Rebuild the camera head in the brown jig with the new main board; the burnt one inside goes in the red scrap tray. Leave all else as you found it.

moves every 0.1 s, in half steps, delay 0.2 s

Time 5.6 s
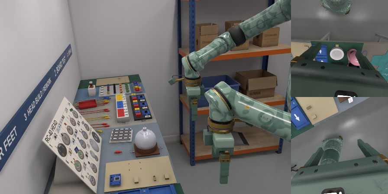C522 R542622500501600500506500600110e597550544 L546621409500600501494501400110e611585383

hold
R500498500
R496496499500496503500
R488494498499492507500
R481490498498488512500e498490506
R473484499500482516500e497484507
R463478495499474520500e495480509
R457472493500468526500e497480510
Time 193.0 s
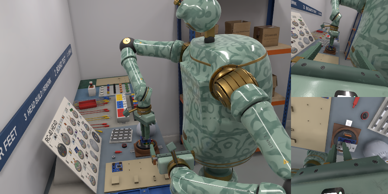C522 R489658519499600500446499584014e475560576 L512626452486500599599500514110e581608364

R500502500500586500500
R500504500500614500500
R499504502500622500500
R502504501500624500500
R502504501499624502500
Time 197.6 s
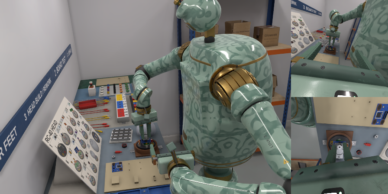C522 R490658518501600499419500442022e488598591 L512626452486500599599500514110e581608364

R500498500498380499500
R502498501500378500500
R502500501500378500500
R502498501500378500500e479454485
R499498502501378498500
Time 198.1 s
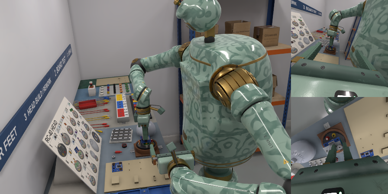C522 R490658519501600500514500401022e483588589 L512626452486500599599500514110e581608364

R500498500500378500500
R500500500500378500500
R500500500500378500500
R500500500501380498500
R499498502501380498500
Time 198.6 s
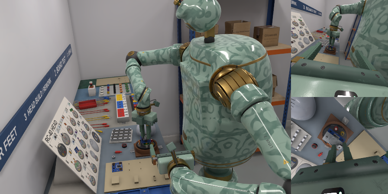C522 R490658519501600502594500467022e479577585 L512626452486500599599500514110e581608364

R499498502500378500500
R500498500498378499500
R501500498500378500500e488452470
R500500500500380500500
R500498500500380500500e494462472
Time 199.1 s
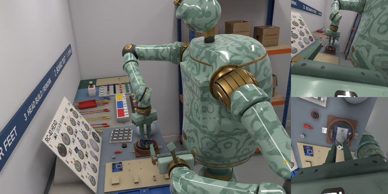C522 R490658519500600502573499568022e476566579 L512626452486500599599500514110e581608364

R500498500501378498500e497480487
R500500500501378498500e500496497
R500500500500378500500e502502501
R500500500500408500500
R500498500500456500500
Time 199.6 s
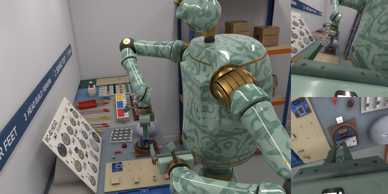C522 R489658519499600500464499593022e475561576 L512626452486500599599500514110e581608365

hold
R502500501500500500500
R502500501500500500488
hold
hold
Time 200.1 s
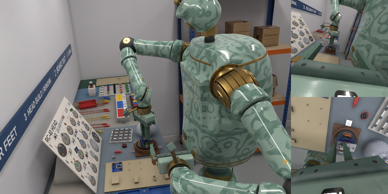C522 R490658519499600500446499584013e475560576 L512626452486500599599500514110e581608365

hold
hold
R500500500500530500500
R501502498500578500500
R502502501500612500500
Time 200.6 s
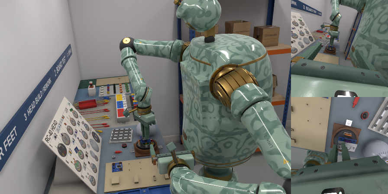C522 R489658519499600501459499591014e475561576 L512626452486500599599500514110e581608365

R502502501500622500500
R502502501500622500500
R502502501500622500500
R502502501500622500500
R502502501500622500500
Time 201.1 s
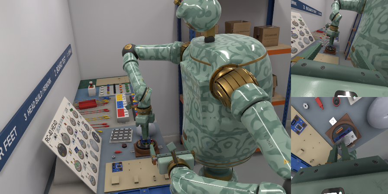C522 R490658519499600502552499586014e477572582 L512626452486500599599500514110e581608365

R502502501500622500500
R503502500500622500500
R503502500500622500500
R502502501500622500500
R502502501500622500500
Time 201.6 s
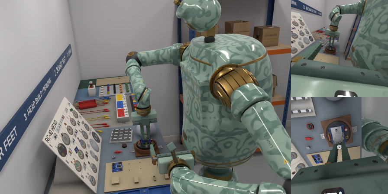C522 R490658519501600502600499494014e481583587 L512626452486500599599500514110e581608365

R503502500500620500500
R503502500500622500500
R503502500500622500500
R500502500500622500500
R500502500500622500500
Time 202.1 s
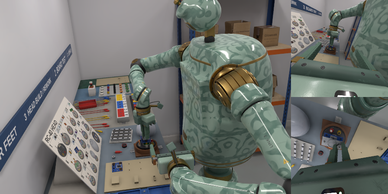C522 R490658518502600500540500409014e486593590 L512626452486500599599500514110e581608365

R501502498500620500500
R501502498500620500500e516530503
R501502498500622500500e507514501
R501502498500622500500e500500500
R501502498500622500500e498498499
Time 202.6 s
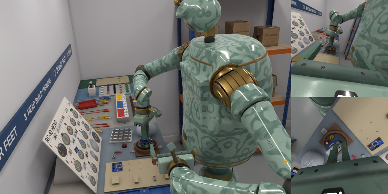C522 R490658518501600499429500429014e490601592 L512626452486500599599500514110e581608364

R501500498500620500500e503506500
R501500498500590500500
R501500498500544500500
hold
hold
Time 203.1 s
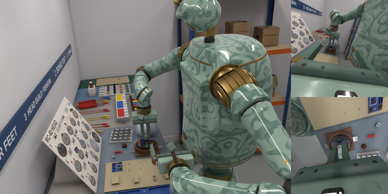C522 R490658518500600499400500495014e491603592 L512626452486500599599500514110e581608364

R500500500500500500510
R500500500500500500508
hold
hold
R500500500500488500500
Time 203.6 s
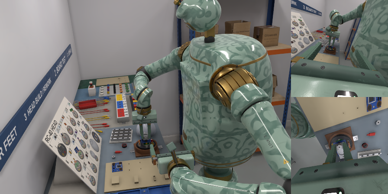C522 R490658518500600499400500495022e491603592 L512626452486500599599500514110e581608364

R500498500500446500500
R500496500500404500500
R500496500500382500500
R503498500500378500500
R503500500500378500500
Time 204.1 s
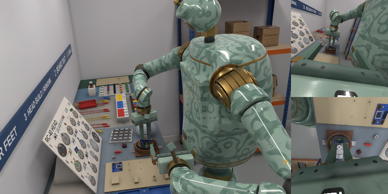C522 R490658518501600499418500442022e488598591 L512626452486500599599500514110e581608364

R502500501500378500500
R499498502500378500500e479456491
R500498500501380498500
R502498501501380498500
R502500501498378499500
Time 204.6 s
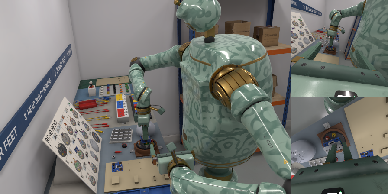C522 R490658519501600500514500401022e483587589 L512626452486500599599500514110e581608364

R502498501498378499500
R499498502500378500500
R499498502500378500500e483454476
R500500500500378500500
R500500500500380500500
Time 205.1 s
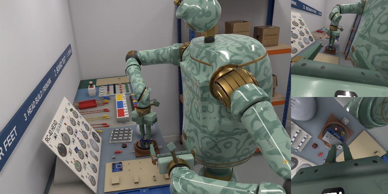C522 R490658519501600502594500467022e479577585 L512626452486500599599500514110e581608364

R500500500500378500500
R500498500500378500500
R500498500500380500500
R500498500500380500500
R500500500501378498500e493466477
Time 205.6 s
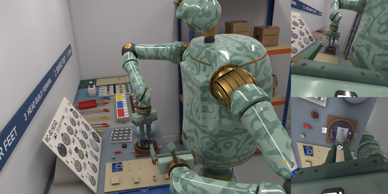C522 R490658519499600501566500575022e476566579 L512626452486500599599500514110e581608364

R500500500501378498500e497484487
R500500500500378500500e500494497
R500498500500378500500e502502501
R500498500500390500500e502502501
R500498500500432500500
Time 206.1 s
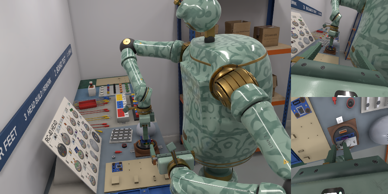C522 R489658519499600500464499593022e475562576 L512626452486500599599500514110e581608364

R500500500
R500500500500496500500
hold
hold
R500498500500500500488
hold
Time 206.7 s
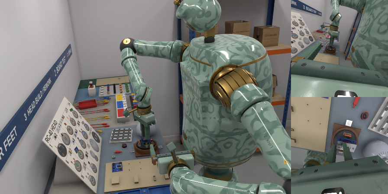C522 R489658519499600500446499584022e475561576 L512626452486500599599500514110e581608364

hold
hold
R501500498502512501500
R501500498500554500500
R500502500500596500500
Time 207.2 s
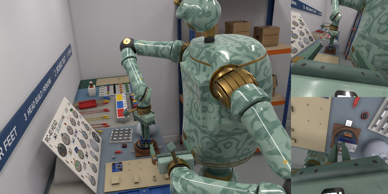C522 R489658519499600500446500584014e475561576 L512626452486500599599500514110e581608364

R500502503500618500500
R502502501500622500500
R502502501499622502500
R502502501499622502500
R502502501500622500500
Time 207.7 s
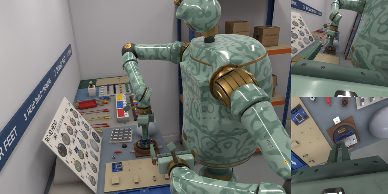C522 R489658519499600502532499595014e477572582 L512626452486500599599500514110e581608364

R502502501500622500500
R503502500500622500500
R503502500499622502500
R503502500499622502500
R503502500500622500500
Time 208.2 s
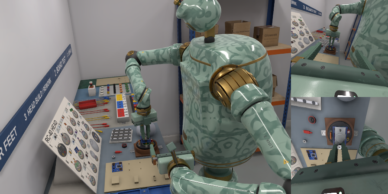C522 R490658519501600502599499515014e481583587 L512626452486500599599500514110e581608364

R503502500500622500500
R501502498500622500500
R501502498500620500500
R501502498500620500500
R501502498499622502500
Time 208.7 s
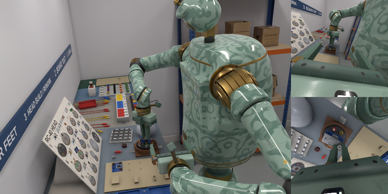C522 R490658519502600501559500419014e485593590 L512626452486500599599500514110e581608364

R501502498499622502500
R501502498500622500500e517530504
R501502498500620500500e507514501
R501502498500620500500e503504500
R500502497500622500500e502502501
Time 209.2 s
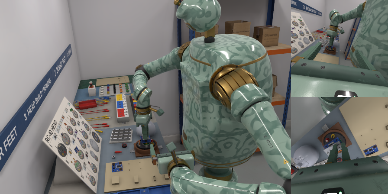C522 R490658518501600499456500410014e490601591 L512626452486500599599500514110e581608364

R500500497500622500500e503506500
R500500497500610500500
R501500498500568500500
R501500498500526500500
hold
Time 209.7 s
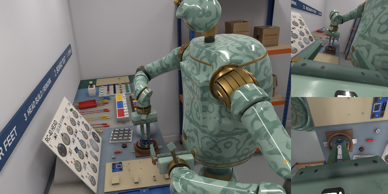C522 R490658518500600499400500494014e492604591 L512626452486500599599500514110e581608364

hold
R500500500498500499510
R500500500498500499508
hold
hold
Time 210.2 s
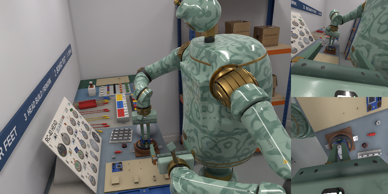C522 R490658518501600499400501496024e492604591 L512626452486500599599500514110e581608364

R500498500499488502500
R502498501499446502500
R502496501500402500500
R500496500500382500500
R500498500500380500500
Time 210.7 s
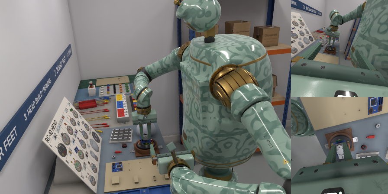C522 R490658518501600498404500471022e490601592 L512626452486500599599500514110e581608364

R502500501500378500500e477456494
R502500501500378500500
R502498501500378500500
R502498501500378500500
R502498501500378500500
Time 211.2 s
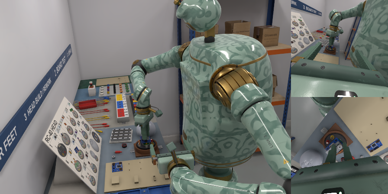C522 R490658518502600500481500402022e484590590 L512626452486500599599500514110e581608365

R500500500500380500500
R500500500500378500500
R500498500500378500500
R499498502500378500500e482452481
R499498502500378500500
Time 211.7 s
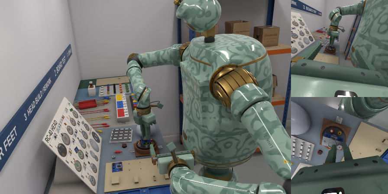C522 R490658519501600501585500447022e480581586 L512626452486500599599500514110e581608365

R500498500500378500500
R500500500501380498500
R500500500501380498500
R498498499500378500500
R500498500500378500500
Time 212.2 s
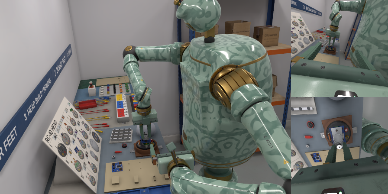C522 R490658519500600502591499541022e476569581 L512626452486500599599500514110e581608364

R500500500500378500500
R500500500500378500500e496474479
R500498500500380500500e499486494
R500498500501380498500e500498503
R500500500501390498500e501502506
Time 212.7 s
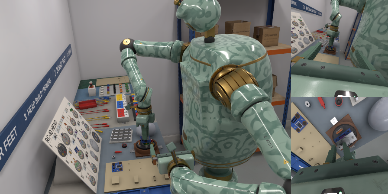C522 R489658519498600501495499600022e475561576 L512626452486500599599500514110e581608364

R500500500500432500500
R500500500500474500500
hold
hold
R500498500500500500478
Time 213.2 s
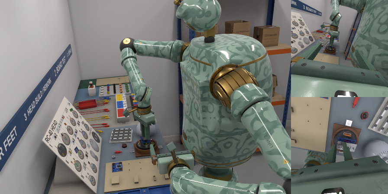C522 R489658519499600500446499584022e475561576 L512626452486500599599500514110e581608364

hold
hold
hold
R502500501499512502500
R502502501499554502500
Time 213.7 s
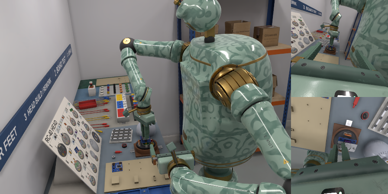C522 R489658519499600500446499584013e475561576 L512626452486500599599500514110e581608364

R500502500500596500500
R500502500500618500500
R502502501500622500500
R502502501500622500500
R502502501500624500500
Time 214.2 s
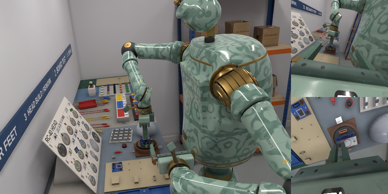C522 R490658519499600501531499595013e476569581 L512626452486500599599500514110e581608364

R503502500498624499500
R503502500497622500500
R503502500500622500500
R503502500500622500500
R501502498500622500500
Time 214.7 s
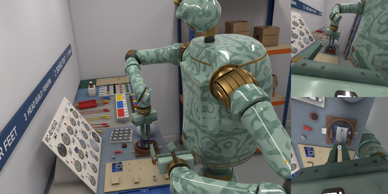C522 R490658519500600502599499515013e480580586 L512626452486500599599500514110e581608364

R501502498500620500500
R501502498500622500500
R503502500499622502500
R503502500499622502500
R501502498498622499500
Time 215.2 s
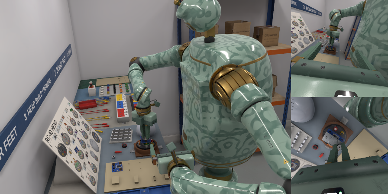C522 R490658519501600501568500426013e484591589 L512626452486500599599500514110e581608364

R501502498500622500500
R501502498500620500500
R501502498500610500500e517530504
R500502497500600500500e507514503
R500502497500586500500e502502501
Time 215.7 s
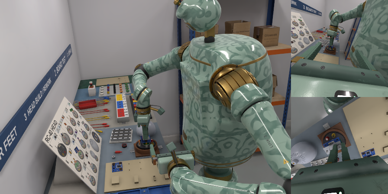C522 R490658518502600500469500405013e490601591 L512626452486500599599500514110e581608364

R500502497500572500500
R501502498500558500500e503506503
R501502498499546502500e499498502
R501502498498526499500
hold
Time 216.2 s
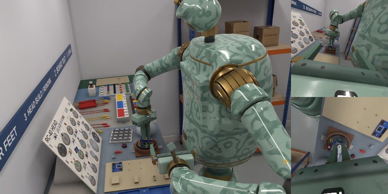C522 R490658518501600499420500440013e490601591 L512626452486500599599500514110e581608365

R500500500500500500500
hold
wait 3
R500500500500498500510
R500500500500498500509
hold
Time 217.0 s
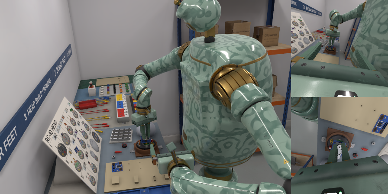C522 R490658518501600499418500443013e490601591 L512626452486500599599500514110e581608364

hold
hold
R500490500
R500480500
R483472496500476500500
R462470490502444501500
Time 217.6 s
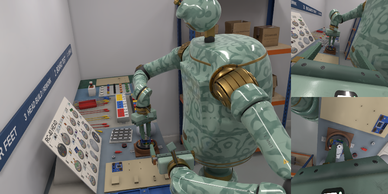C522 R490656518501600499418500442022e489600591 L512626452486500599599500514110e581608364

R440480485500418500500
R430498482500404500500
R426512484500398500500
R424520482499396502500
R424528482500396500500
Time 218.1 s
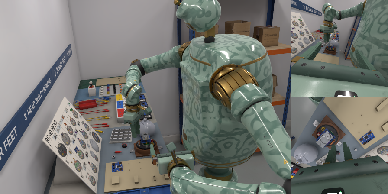C522 R475654515502600500475501403022e482591586 L512626452486500599599500514110e581608365

R424536482500396500500
R426546484500396500500
R429556483499398502500
R443564487499418502500
R464564494500446500500
